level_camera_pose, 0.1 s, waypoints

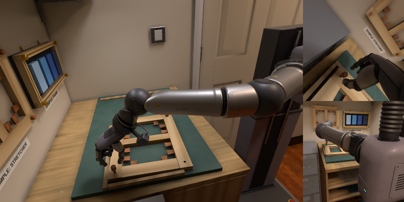R -144 371 345, 0 100 0, -99 0 -16, 17, tips 13 18 104, 13 60 105, 5 36 62, -8 34 55. Base. Camera 449, -4 46 88, 100 8 0
R464593336500600500401500484017t500500500i500500500m500500500r500500500 B500500500

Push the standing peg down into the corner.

R460593335497600500401497484016t500501500i500499500m500500499
